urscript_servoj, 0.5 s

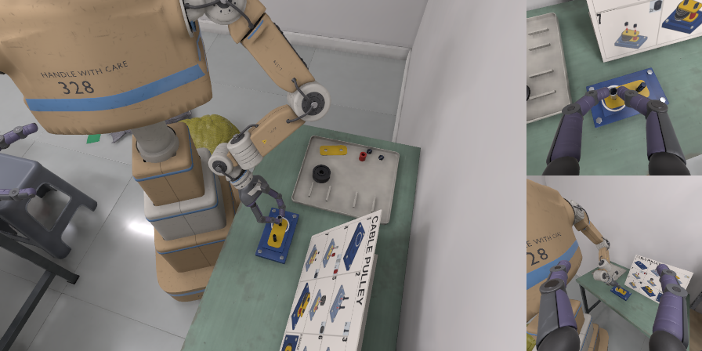R joints 37 47 -12 121 -61 39 159, 301 -116 522, -13 99 -7, 99 13 0, 126, tips 0 -74 146, 0 74 147. L joints 30 38 -89 107 -25 -99 -119, 299 312 74, 49 48 -73, 70 -71 0, 9, tips 0 12 146, 0 -14 146. Torso joints 624. Base. Camera 735 254 993, -54 4 -84, 20 98 -8
servoj([0.6422, 0.8252, -0.2084, 2.1161, -1.0570, 0.6889, 2.7771]) # right
rq_move(0) # right
set_thumb([0.000, -0.074, 0.146]) # right
set_index([0.000, 0.074, 0.147]) # right
servoj([0.5209, 0.6570, -1.5502, 1.8661, -0.4336, -1.7231, -2.0683]) # left
rq_move(238) # left
set_thumb([0.000, 0.012, 0.146]) # left
set_index([0.000, -0.014, 0.146]) # left
set_torso([0.624])
set_base([0.000, 0.000, 0.0000])

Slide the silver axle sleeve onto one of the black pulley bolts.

servoj([0.5437, 0.6343, -1.5993, 1.8107, -0.4401, -1.6887, -2.0223]) # left
rq_move(255) # left
set_thumb([0.000, 0.004, 0.143]) # left
set_index([0.000, -0.003, 0.141]) # left
